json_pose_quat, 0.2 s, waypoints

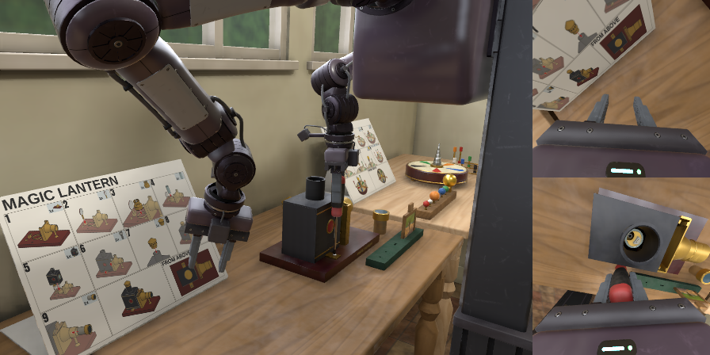R 285 -187 985, -3 -2 -100, 31 -95 1, 29. L 350 200 933, 31 -2 -95, -67 -71 -21, 44. Base. Camera -179 750 1292, 57 -78 -25, -81 -59 2
{"right": {"position": [0.285, -0.187, 0.985], "rotation": [0.006, 0.988, 0.156, -0.018], "gripper": 0.029}, "left": {"position": [0.350, 0.200, 0.933], "rotation": [0.050, -0.912, 0.377, -0.152], "gripper": 0.044}, "base": [0.000, 0.000, 0.000]}

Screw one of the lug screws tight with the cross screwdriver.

{"right": {"position": [0.286, -0.187, 0.983], "rotation": [0.002, 0.998, -0.062, -0.020], "gripper": 0.000}, "left": {"position": [0.350, 0.200, 0.934]}}
